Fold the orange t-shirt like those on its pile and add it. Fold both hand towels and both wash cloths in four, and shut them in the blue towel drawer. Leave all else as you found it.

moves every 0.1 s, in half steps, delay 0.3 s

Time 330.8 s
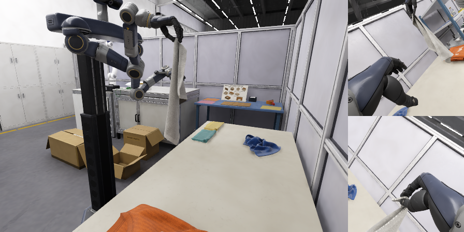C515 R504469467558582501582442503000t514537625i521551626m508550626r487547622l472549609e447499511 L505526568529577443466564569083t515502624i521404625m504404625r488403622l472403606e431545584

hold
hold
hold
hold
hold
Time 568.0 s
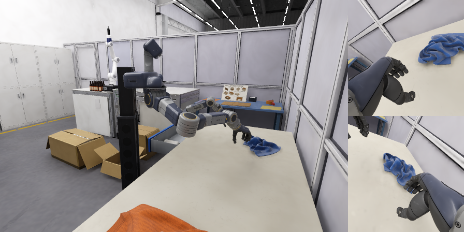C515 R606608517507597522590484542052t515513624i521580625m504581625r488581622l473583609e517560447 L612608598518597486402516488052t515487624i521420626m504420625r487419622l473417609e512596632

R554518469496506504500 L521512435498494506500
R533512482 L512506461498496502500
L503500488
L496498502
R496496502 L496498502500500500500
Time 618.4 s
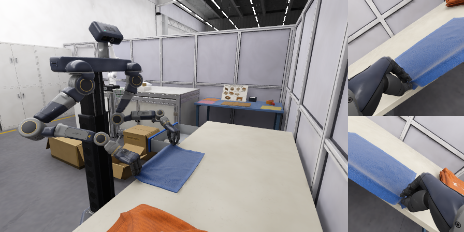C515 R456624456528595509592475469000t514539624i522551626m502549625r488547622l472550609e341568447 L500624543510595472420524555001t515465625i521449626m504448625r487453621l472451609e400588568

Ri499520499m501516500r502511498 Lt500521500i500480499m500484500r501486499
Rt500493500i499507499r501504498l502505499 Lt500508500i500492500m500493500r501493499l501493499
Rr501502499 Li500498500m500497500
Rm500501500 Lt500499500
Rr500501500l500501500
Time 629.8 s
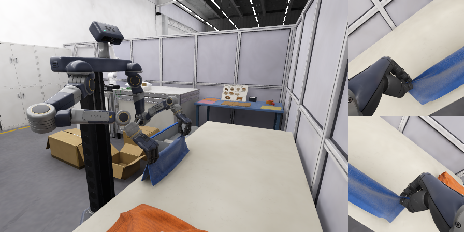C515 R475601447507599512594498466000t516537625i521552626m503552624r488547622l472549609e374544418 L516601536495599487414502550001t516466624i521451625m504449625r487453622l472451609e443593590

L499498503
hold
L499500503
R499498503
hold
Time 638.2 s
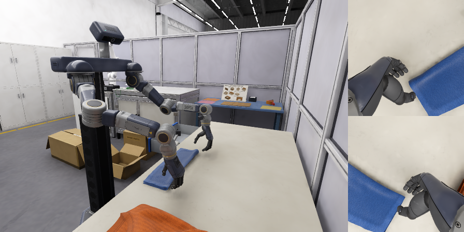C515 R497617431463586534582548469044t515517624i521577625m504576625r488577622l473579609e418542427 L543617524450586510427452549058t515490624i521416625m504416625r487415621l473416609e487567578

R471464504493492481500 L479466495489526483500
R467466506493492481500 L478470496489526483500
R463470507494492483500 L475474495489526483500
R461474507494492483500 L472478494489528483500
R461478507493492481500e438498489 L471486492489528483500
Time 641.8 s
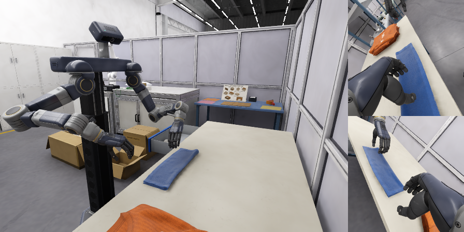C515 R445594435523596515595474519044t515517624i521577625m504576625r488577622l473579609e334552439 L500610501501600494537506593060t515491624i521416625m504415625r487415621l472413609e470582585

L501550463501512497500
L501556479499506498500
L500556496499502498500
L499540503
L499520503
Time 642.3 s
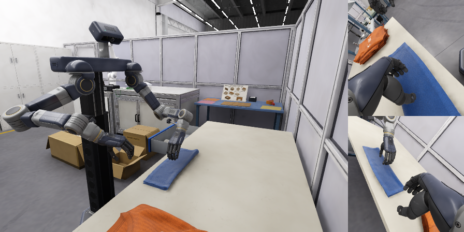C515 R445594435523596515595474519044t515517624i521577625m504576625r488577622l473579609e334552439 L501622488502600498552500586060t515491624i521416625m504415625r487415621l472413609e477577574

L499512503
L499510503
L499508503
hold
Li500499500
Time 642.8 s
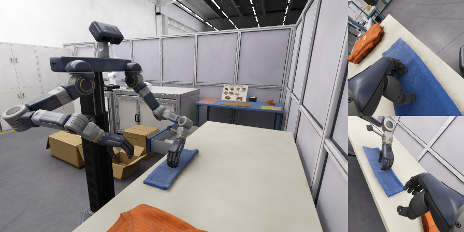C515 R445594435523596515595474519044t515517624i521577625m504576625r488577622l473579609e334552439 L501630488503600498552500585060t515491624i521416625m504416625r487415621l472413609e475578573

Li500499501
Lt500495500i500505500m500504500r500504500l500505500
Lt500494500m500505500r500505500
Li500505500r500505500l500505500
Lt500495500i500505500m500505500r500505500l500505500
Lt500495500i500505500m500505500r500505500l500505500
Li500505500r500505500l500505500
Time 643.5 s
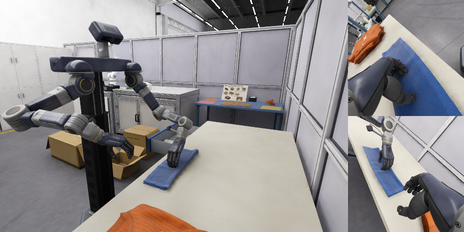C515 R445594435523596515595474519044t515517624i521577625m504576625r488577622l473579609e335552439 L502630488503600498552500585055t515489624i521419625m504419625r487419621l472417609e475578573

Lt500495500i500505500m500505500r500505500l500505500
Lt500495500r500505500l500505500
Li500505500m500504500r500505500l500505500
Lt500495500m500504500r500505500l500505500
Lt500495500i500504500m500504500r500505500l500505500
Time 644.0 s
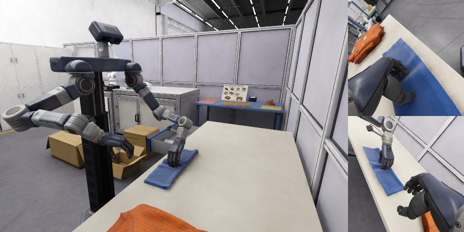C515 R445594435523596515595474519044t515517624i521577625m504576625r488577622l473579609e335552439 L502630487503600498552500586046t515485624i521425625m504424625r487426621l472425609e475578573

Lt501495500i500504500m500504500r500505500l500505500
Lt501495500i500504500m500504500r500505500l500505500
Lt501495500i500504500m500504500r500505500l500505500
Lt500494500i500504500m500504500r500505500l500505500
Lt500494500i500504500m500504500r500505500l500505500
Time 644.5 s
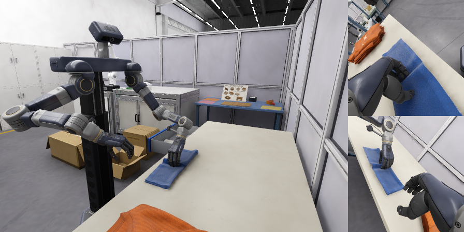C515 R445594435523596515595474519044t515517624i521577625m504576625r488577622l473579609e335552439 L502630487503600498552500586037t514481624i521429625m504429625r487434621l472433609e475578573

Lt500494500i500504500m500504500r500505500l500505500
Lt501493500i500505500m500504500r500505500l500505500
Lt501493500i500505500m500504500r500505500l500505500
Lt501493500i500505500m500504500r500505500l500505500
Lt500492499i500506500m500505500r500505500l500505500
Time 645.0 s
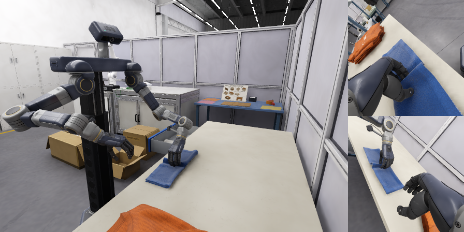C515 R445594435523596515595474519044t515517624i521577625m504576625r488577622l473579609e335552439 L502630487503600498552500586027t514476625i521434625m504435625r487442622l472441609e475578573

Lt500492499i500506500m500505500r500505500l500505500
Lt500492499i500506499m500505500r500506500l500505500
Lt500496500i500507499m500505500
Lt500499499i500503499m500505500
Lm500505500
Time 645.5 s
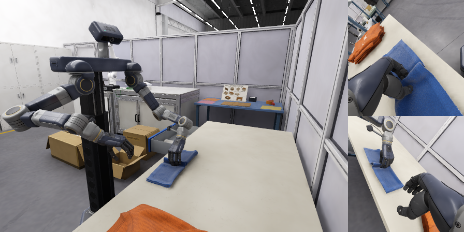C515 R445594435523596515595474519044t515517624i521577625m504576625r488577622l473579609e335552439 L502630487503600498552500586014t515470625i521440626m504441625r487449622l472449609e475578573

Lm500506499
Li500501500m500506500
Lm500502499r500499500l500499500
Lt502483496i500507498m501504498r500498500l500497500
Lt504469489i499515494m501508495
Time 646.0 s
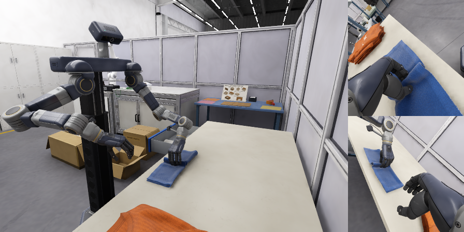C515 R445594435523596515595474519044t515517624i521577625m504576625r488577622l473579609e335552439 L501630487503600498552500585011t515471624i521442625m504446626r487452622l472451609e475578573

Lt505461482i499520491m501511494
Lt505463482m501512494r500501500l500501500
Li499519491
hold
Lt505464482i498520491m500513494r501502499l500501500
Li495518492l500501500
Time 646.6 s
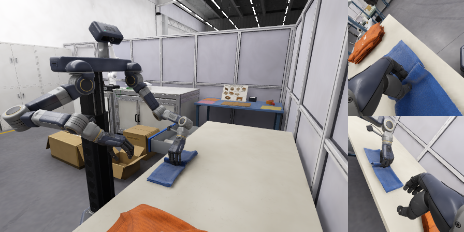C515 R445594435523596515595474519044t515517624i521577625m504576625r488577622l473579609e335552439 L502630488503600498552500586004t514465624i520445625m505446626r487451622l472449609e475578573

Lm499514494
Lt505463482i497519491l500501500
Li499520491r500501500
Lt507462482i501521491m504513494
Lt507462481
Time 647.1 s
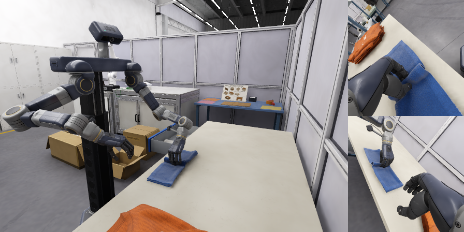C515 R445594435523596515595474519044t515517624i521577625m504576625r488577622l473579609e335552439 L501630488503600498552500585003t513465624i519446625m502447626r488452622l472451609e475578573

Li498521490m503514493
hold
hold
hold
hold
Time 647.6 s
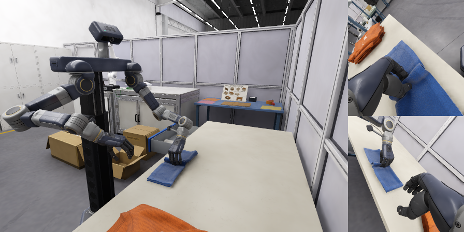C515 R445594435523596515595474519044t515517624i521577625m504576625r488577622l473579609e335552439 L502630487503600498552500586003t515465624i521446626m506447626r488452622l472451609e475578573

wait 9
L496488506
L496468506
L499454503
L499450503
L499450503
L499450503
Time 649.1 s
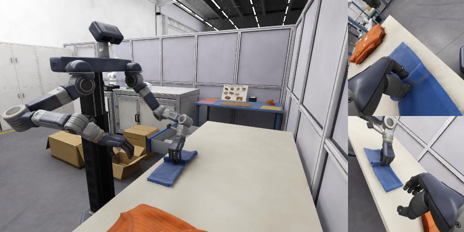C515 R445594435523596515595474519044t515517624i521577625m504576625r488577622l473579609e335552439 L502624488503600498552500586003t516465624i521446626m507447627r488452622l472451609e476578574

L499450503e519484502
L499452503
L499452503498500501500
L497452504496500502500
L498450505494498501500
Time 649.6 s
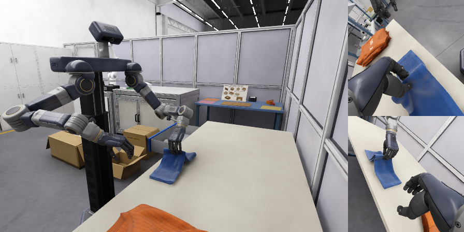C515 R445594435523596515595474519044t515517624i521577625m504576625r488577622l473579609e334552439 L502611488503600498552500586003t516465624i521446626m507447627r488453622l472451609e480574575

L497452508492498502500
L496452509492498502500
L496452509492498502500
L497452511492498502500
L497452511494498501500m498515492
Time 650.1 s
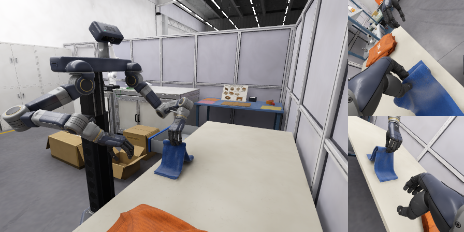C515 R445594435523596515595474519044t515517624i521577625m504576625r488577622l473579609e334552439 L501598489502600493551505586003t516465624i521446626m507447627r488453622l472451609e481573576

L497452511494498501500
L495452512496498500500
L495452512496498500500
L495452512496498500500
L493454513495498498500e513488507
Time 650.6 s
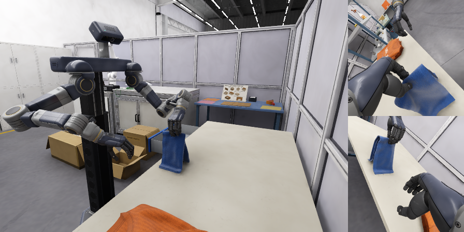C515 R445594435523596515595474519044t515517624i521577625m504576625r488577622l473579609e334552439 L500585491502599487549511587003t516465624i521446626m508447627r488453622l472451609e482572578

L495456512495496498500
L498472510
L498490505
hold
hold
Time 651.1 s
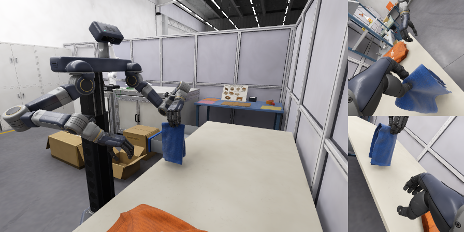C515 R445594435523596515595474519044t515517624i521577625m504576625r488577622l473579609e334552439 L499574493503598483547514587003t516465624i521446626m508447627r488453622l472451609e485570579

hold
hold
L498500501
hold
L499500503
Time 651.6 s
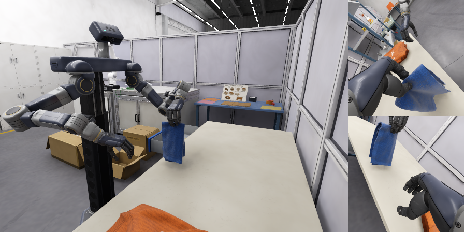C515 R445594435523596515595474519044t515517624i521577625m504576625r488577622l473579609e334552439 L499574493503598483547514587003t516465624i521446626m508447627r488453622l472451609e485570579

hold
hold
hold
hold
hold
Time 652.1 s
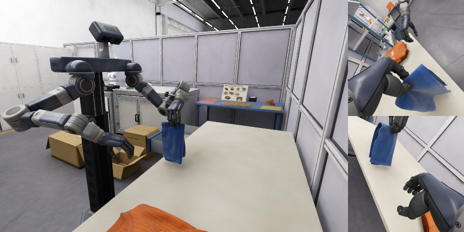C515 R445594435523596515595474519044t515517624i521577625m504576625r488577622l473579609e334552439 L499574493503598483547514587003t516465624i521446626m508447627r488453622l472451609e485570579

hold
hold
hold
hold
hold
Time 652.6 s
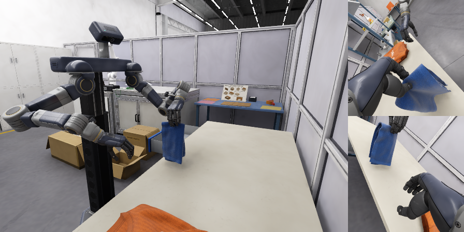C515 R445594435523596515595474519044t515517624i521577625m504576625r488577622l473579609e334552439 L499574493503598483547514587003t516465624i521446626m508447627r488453622l472451609e485570579

hold
hold
hold
hold
hold
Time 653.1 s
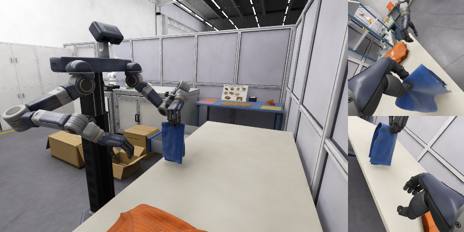C515 R445594435523596515595474519044t515517624i521577625m504576625r488577622l473579609e334552439 L499574493503598483547514587003t516465624i521446626m508447627r488453622l472451609e485570579

hold
hold
B499502500
B497510500
B493523500
B489536500
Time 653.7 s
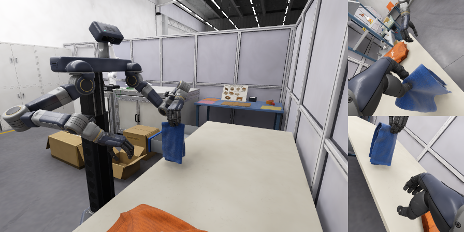C515 R445594435523596515595474519044t515517624i521577625m504576625r488577622l473579609e334552440 L499574493503598483547514587003t516465624i521446626m508447627r488453622l472451609e485570579

B485547499
B483554499
B482557500
B483557500
B484553499
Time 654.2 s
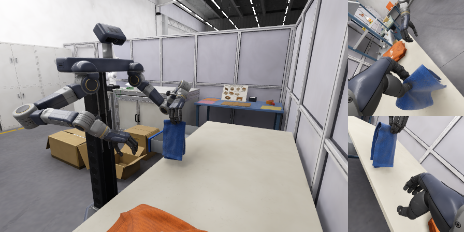C515 R448594453523596515595474519044t515517624i521577625m504576625r488577622l473579609e338552461 L502574511503598483547514587003t516465624i521446626m508447627r488453622l472451609e488570601

B486545499
B489534500
B493522500
R496502493502500499500 B497510500
R496502493 B500506500
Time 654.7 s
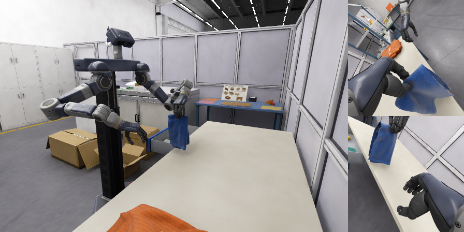C515 R453594483523596515595475519044t515517624i521577625m504576625r488577622l473579609e343552488 L508574540503598482547514587003t516465624i521446626m508447627r488453622l472451609e493570627

B500512500
B500523500
B500534500
B500543500
B500550500
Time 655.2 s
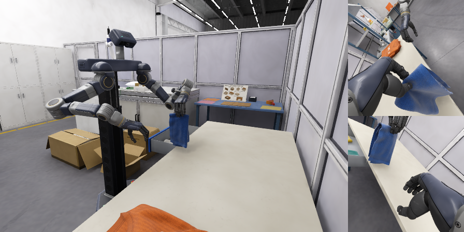C515 R455595487523596516595474519044t515517624i521577625m504576625r488577622l473579609e345552495 L509574545503599484547513587003t516465624i521446626m508447627r488453622l472451609e496570634

B500555500
B500560500
B500564500
B500567500
B500568501
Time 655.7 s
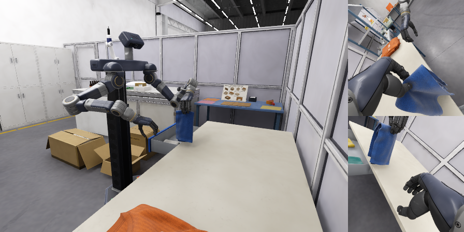C515 R467594512523596515595474519044t515517624i521577625m504576625r488577622l473579609e358552520 L522574570503598483547514587003t516465624i521446626m508447627r488453622l472451609e509570659

B500568501
B500565500
B500562500
B500557500
B500551500
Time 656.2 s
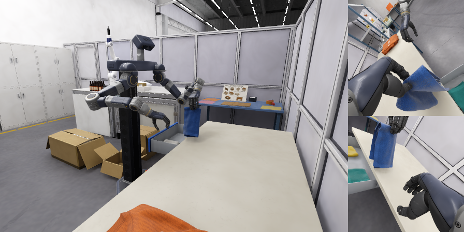C515 R484594546523596515595474519044t515517624i521577625m504576625r488577622l473579609e375552553 L539574603503598483547514587003t516465624i521446626m508447627r488453622l472451609e526570692

B500543500
B500535500
B500527500
B500517500
B500507500
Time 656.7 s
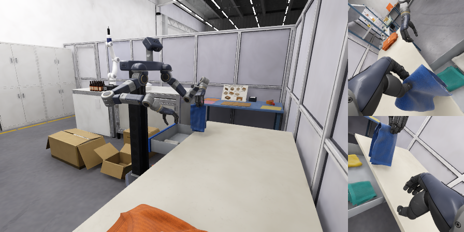C515 R497594571523596515595474519044t515517624i521577625m504576625r488577622l473579609e387552576 L552574629503598482547514587003t516465624i521446626m508447627r488453622l472451609e538570715

hold
hold
hold
E500501
E500512
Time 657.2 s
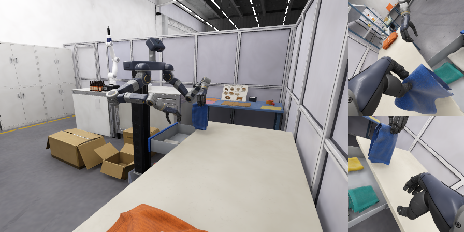C515 R500594576523596515595474519044t515517624i521577625m504576625r488577622l473579609e389552580 L554574633503598483547514587003t516465624i521446626m508447627r488453622l472451609e540570719

E500525
E500531
hold
hold
hold
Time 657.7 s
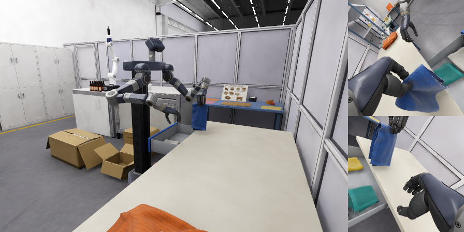C515 R500594576523596515595474519044t515517624i521577625m504576625r488577622l473579609e389552580 L554574633503598483547514587003t516465624i521446626m508447627r488453622l472451609e540570719

hold
hold
hold
hold
hold
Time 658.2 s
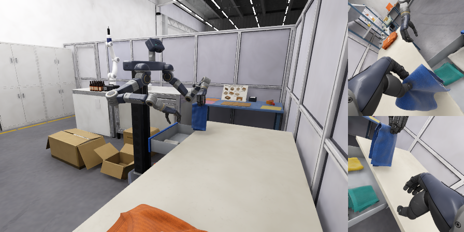C515 R500594576523596515595474519044t515517624i521577625m504576625r488577622l473579609e389552580 L554574633503598483547514587003t516465624i521446626m508447627r488453622l472451609e540570719

hold
hold
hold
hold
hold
